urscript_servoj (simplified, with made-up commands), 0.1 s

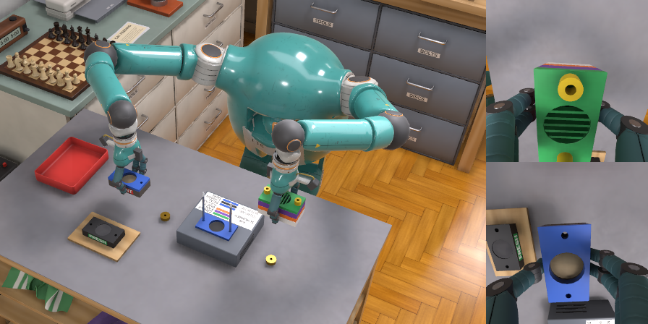R joints 120 84 -79 100 105 -93 -128, 516 -297 96, 0 0 -100, -99 14 0, 48, tips 0 -33 145, 12 32 146, -12 32 147. L joints 135 55 -79 75 109 -104 -137, 566 138 199, 0 1 -100, 99 -14 0, 48, tips 0 33 145, 12 -33 146, -12 -33 146. Torso joints 370. Base. Camera 1637 357 1366, -70 -21 -68, -32 95 3
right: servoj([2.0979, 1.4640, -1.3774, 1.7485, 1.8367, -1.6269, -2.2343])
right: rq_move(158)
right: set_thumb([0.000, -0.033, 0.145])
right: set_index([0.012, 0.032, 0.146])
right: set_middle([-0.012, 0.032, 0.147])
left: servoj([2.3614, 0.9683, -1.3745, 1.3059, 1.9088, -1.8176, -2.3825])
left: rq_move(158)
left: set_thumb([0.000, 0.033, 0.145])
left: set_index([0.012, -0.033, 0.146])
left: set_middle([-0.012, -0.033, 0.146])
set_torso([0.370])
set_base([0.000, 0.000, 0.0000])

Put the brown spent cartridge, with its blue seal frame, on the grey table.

right: servoj([2.0187, 1.4916, -1.3889, 1.7815, 1.7940, -1.5525, -2.2529])
right: rq_move(188)
right: set_thumb([0.000, -0.011, 0.139])
right: set_index([0.012, 0.015, 0.142])
right: set_middle([-0.012, 0.014, 0.143])
left: servoj([2.3621, 0.9688, -1.3744, 1.3061, 1.9090, -1.8188, -2.3825])
left: rq_move(188)
left: set_thumb([0.000, 0.009, 0.139])
left: set_index([0.012, -0.013, 0.141])
left: set_middle([-0.012, -0.012, 0.141])
